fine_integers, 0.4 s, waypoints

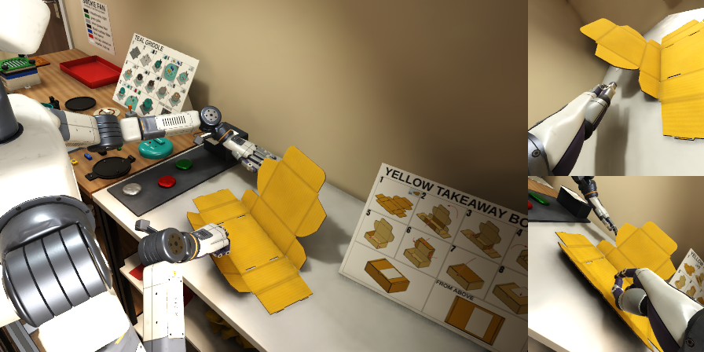R 396 -17 840, 29 8 -95, 92 27 30, 0, tips 32 78 95, 29 108 122, 5 40 64, -10 38 59, -22 38 54. L 664 228 829, 15 -28 -95, -45 84 -31, 30, tips 55 -103 75, 27 -143 97, 4 -153 102, -17 -145 97, -40 -123 85. Base. Camera 72 -609 1575, 50 64 -59, 81 -58 6
39596,-1696,84034,17607,23519,3554,0,3228,7805,9477,2877,10764,12228,531,3990,6387,-1003,3783,5873,-2198,3751,5449,66434,22761,82916,-7391,29384,-4735,2981,5536,-10347,7474,2661,-14320,9653,413,-15335,10155,-1718,-14517,9750,-4018,-12330,8503,0,0,0

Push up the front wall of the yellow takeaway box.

33137,-5187,82963,16313,24218,4196,0,3276,7748,9507,2889,10998,12120,532,3992,6378,-1024,3703,5903,-2174,3759,5447,59880,26921,84742,-6902,29746,-4078,3029,5603,-10334,7489,2658,-14332,9640,412,-15361,10120,-1716,-14472,9793,-3987,-12316,8545,1,-12,1
